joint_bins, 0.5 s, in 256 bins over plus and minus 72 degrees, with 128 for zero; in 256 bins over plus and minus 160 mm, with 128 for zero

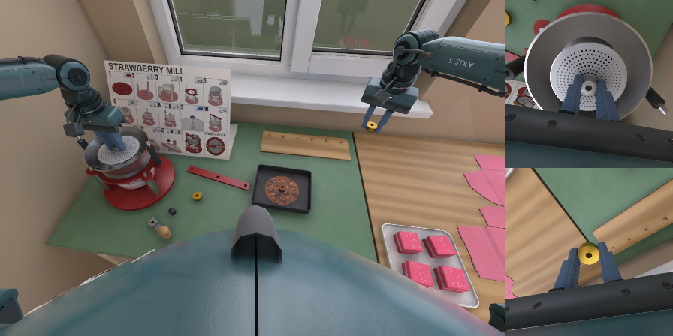R joints 91 40 -106 62 -82 78 -130, 579 -330 202, -1 -1 -100, 48 88 -1, 27. L joints 97 53 -118 78 99 -70 16, 515 381 177, -1 1 -100, 11 99 1, 20. Torso joints 481. Base. Head 1 53. Camera 104 1 621, 61 1 -79, 1 -100 0

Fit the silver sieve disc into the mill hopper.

128 128 128 128 128 128 128 48 117 124 126 122 127 139 127 33 129 128 128 128 128 128
